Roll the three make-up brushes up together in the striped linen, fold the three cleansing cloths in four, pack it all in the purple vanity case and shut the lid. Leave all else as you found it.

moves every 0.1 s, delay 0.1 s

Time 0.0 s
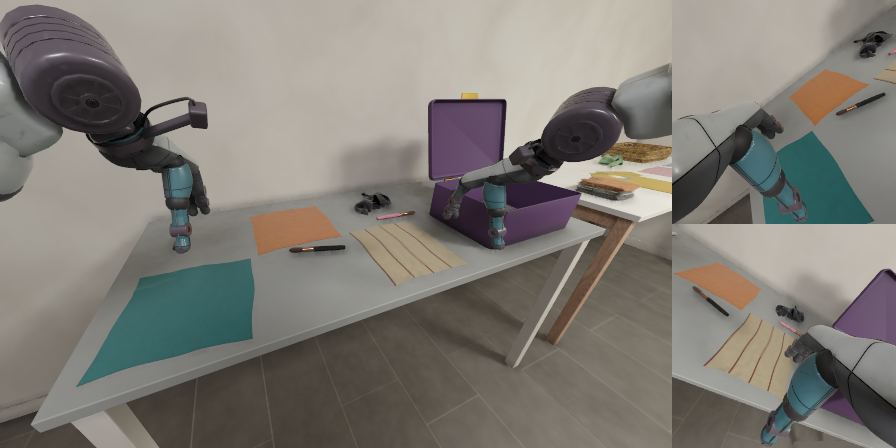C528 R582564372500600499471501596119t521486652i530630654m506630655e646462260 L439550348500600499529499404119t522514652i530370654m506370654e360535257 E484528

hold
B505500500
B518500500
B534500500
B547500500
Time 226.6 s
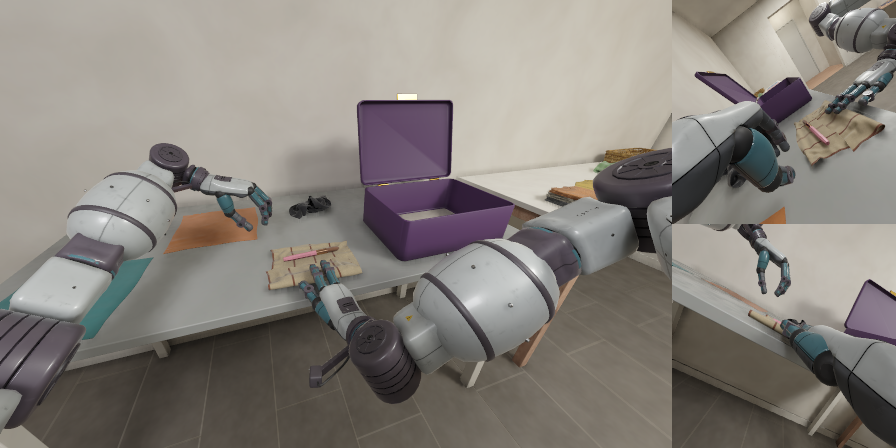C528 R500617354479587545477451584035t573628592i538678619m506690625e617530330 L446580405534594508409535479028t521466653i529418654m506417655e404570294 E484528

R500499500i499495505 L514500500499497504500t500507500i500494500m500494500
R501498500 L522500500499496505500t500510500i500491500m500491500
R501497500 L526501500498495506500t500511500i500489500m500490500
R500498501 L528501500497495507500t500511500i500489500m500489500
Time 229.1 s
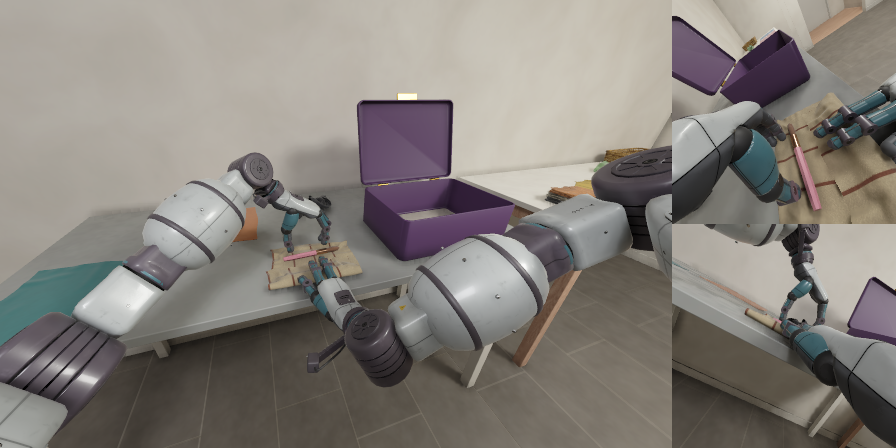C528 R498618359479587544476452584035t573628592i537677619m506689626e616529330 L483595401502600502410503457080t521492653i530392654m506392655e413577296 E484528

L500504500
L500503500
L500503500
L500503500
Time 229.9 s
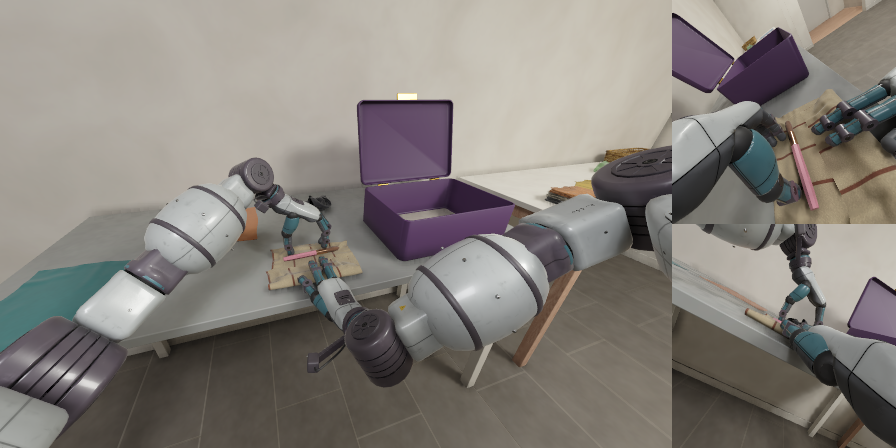C528 R498618359479587544476452584035t573628592i538677619m506689626e616529330 L483597401502600502410503457080t521492653i530392654m506392655e413578296 E484528

hold
L500500500
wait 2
Ri500498502
Ri500497502
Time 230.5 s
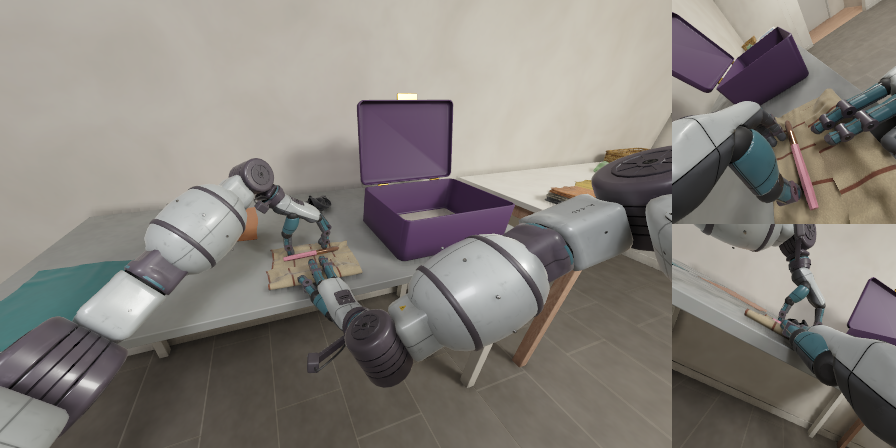C528 R498618359479587545477451584036t573628592i538679618m506689626e616529330 L483598401502600501410503457080t521492653i530392654m506392655e413579296 E484528

hold
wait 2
L500501500
L500502500
L500503500
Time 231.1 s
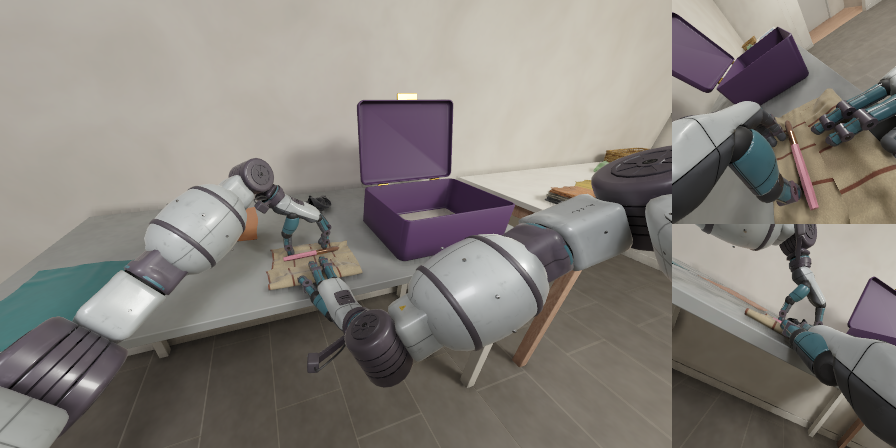C528 R498618359479587544476452584034t573628592i538676620m506689626e616529330 L483598401502600502410503457080t521492653i530392654m506392655e413579296 E484528

Ri500501500
hold
Lt501501500
L500503500
hold
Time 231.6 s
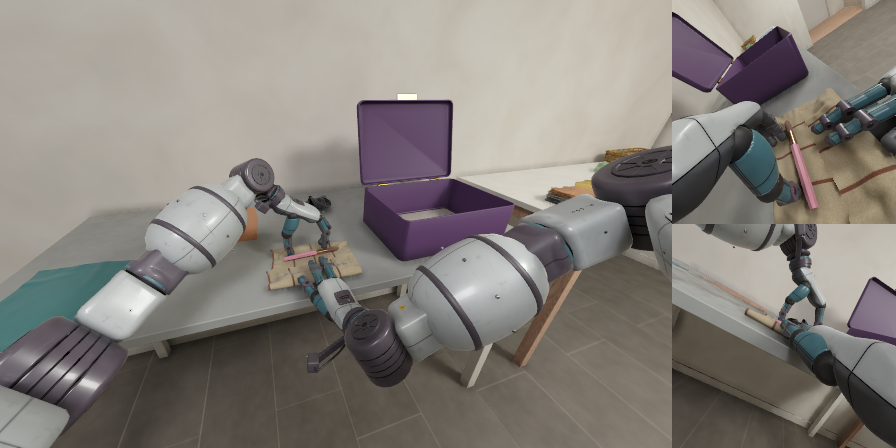C528 R498618359479587544476451584035t573628592i538678619m506689626e616529330 L483598401502600501410502457080t521492653i530392654m506392655e414578296 E484528

hold
Ri500499501
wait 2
Ri500499501
R500502499
R501502497
R501501495 Lt502501501
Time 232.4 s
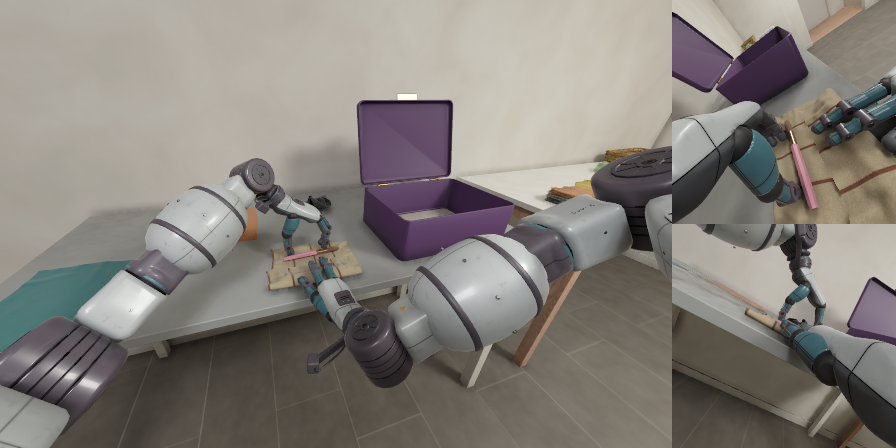C528 R498618358479587544477451584035t573628592i538678619m506689626e616530330 L483598401502600501410502457080t521492653i530392654m506392655e414578296 E484528

R501501495 L500504500
R501501495
R502501495 L500504501t502501500
R502501495i499498502 Lt501502500i500501500
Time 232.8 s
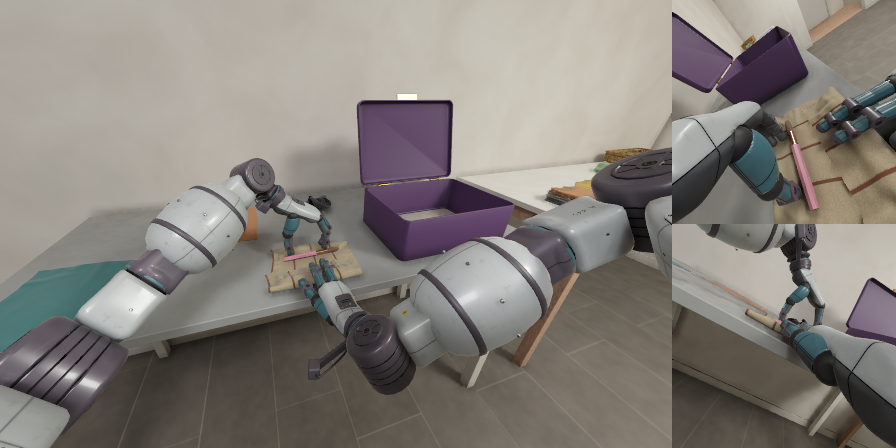C528 R499618356479587544477451584035t573628592i538678618m506689626e617530330 L483598401502600501410502457080t521492654i530392654m506392655e414578296 E484528

R501502495 Lt501498500i500504500m500502500
R501502495i499498503 L499503500t500493500i500506500m500503500
R501501495 Lt500492500i500506500m500503500
R501501495i500497504 L500504500m500503500
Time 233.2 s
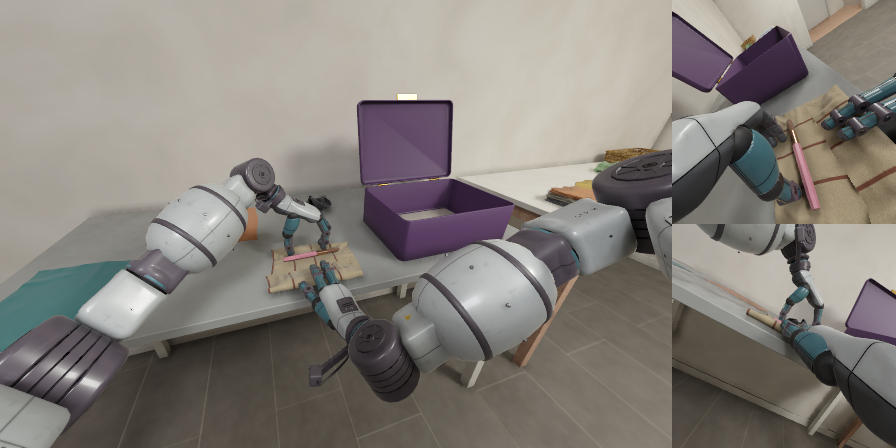C528 R500618354479587545477451584036t573628592i537679618m506690625e617531330 L483598401502600501410502457075t521491654i529396654m506394655e414578296 E484528

R501501495 Lt500496500m500503500
R502502495i500496504
R502502495 Lt501498500
R502502495i500496504 Lm500501500
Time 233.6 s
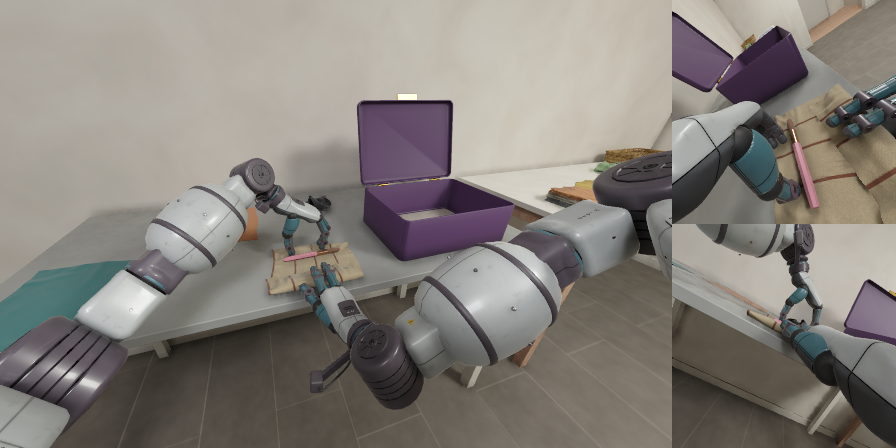C528 R500618352479587545477451584035t573628592i537678618m507690625e617531330 L483598401501600501410502457071t521489654i529399654m506397655e414578296 E484528

R501502495 L500503501
R501501495 Lt500498500
R501501495i500496505
R501502496 L501504500
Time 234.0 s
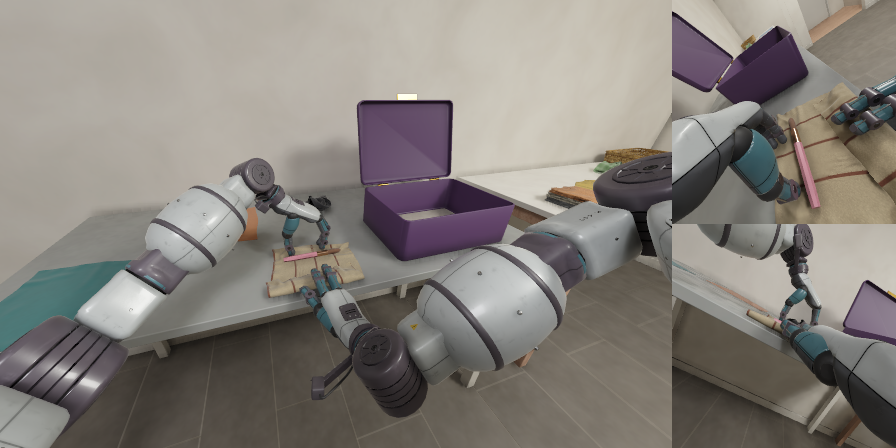C528 R501618349479587545477451584035t573628592i538678618m507690625e618531330 L483598401502600501410502457071t521489653i529399654m506398655e414578296 E484528

Lt500499500
Rm499500501
R500502500i500495505 L500503501
Rm499499502
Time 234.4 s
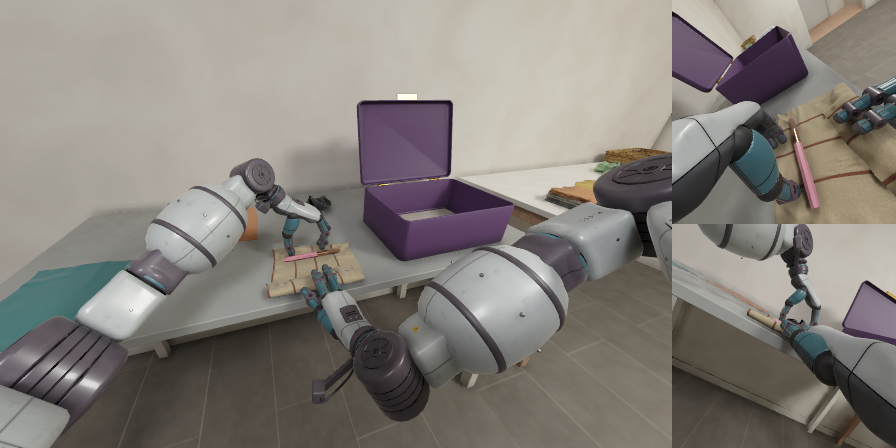C528 R501618349479587545477451584036t573628592i538678619m507691624e618532330 L483598401502600501410502457071t521490653i529399654m506398655e414579296 E484528

Ri500495505m499497503 L500504501
Rm499498502
Ri499495505m499498502
Rm499498502
R500499501500500500500i499495506
